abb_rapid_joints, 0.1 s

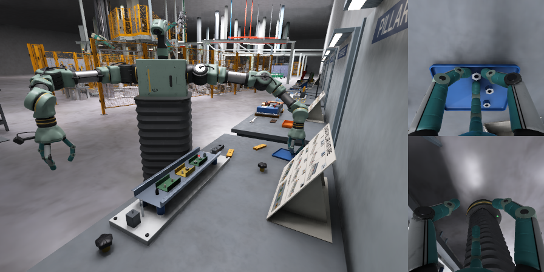R joints 87 50 -101 83 -117 92 -10, 542 -350 135, 0 0 -100, -96 -29 0, 69, tips 0 -42 147, 37 21 147, -37 21 146. L joints 45 88 -100 50 -64 58 7, 187 777 19, 1 0 -100, 23 97 0, 22, tips 0 19 146, 16 -9 147, -17 -9 147. Torso joints 448. Base. Camera 1256 218 492, -94 2 -33, 2 100 1
T_ROB_R: MoveAbsJ [87.5,50.0,-101.0,83.5,-117.2,91.6,-10.2], vmax, fine, tool0;
T_ROB_R: g_MoveTo 68.7;
T_ROB_R: Set_thumb [0.0,-42.3,146.6];
T_ROB_R: Set_index [36.6,21.1,146.7];
T_ROB_R: Set_middle [-36.7,21.4,146.3];
T_ROB_L: MoveAbsJ [45.4,88.1,-100.1,50.1,-63.8,58.0,7.4], vmax, fine, tool0;
T_ROB_L: g_MoveTo 22.0;
T_ROB_L: Set_thumb [0.0,19.2,146.2];
T_ROB_L: Set_index [16.3,-9.2,146.7];
T_ROB_L: Set_middle [-16.5,-9.4,146.6];
Set_torso [448.2];
Set_base [0.0,0.0,0.0];

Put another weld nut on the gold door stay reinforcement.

T_ROB_R: MoveAbsJ [87.5,49.9,-101.0,83.4,-117.2,91.7,-10.1], vmax, fine, tool0;
T_ROB_R: g_MoveTo 68.8;
T_ROB_R: Set_thumb [0.0,-42.7,146.5];
T_ROB_R: Set_index [36.7,21.4,146.6];
T_ROB_R: Set_middle [-36.7,21.6,146.3];
T_ROB_L: MoveAbsJ [45.0,87.7,-100.3,49.7,-63.1,57.7,7.1], vmax, fine, tool0;
T_ROB_L: g_MoveTo 22.2;
T_ROB_L: Set_thumb [0.0,19.3,146.2];
T_ROB_L: Set_index [15.6,-9.1,146.6];
T_ROB_L: Set_middle [-16.6,-9.5,146.5];
Set_base [0.0,-0.1,0.0];
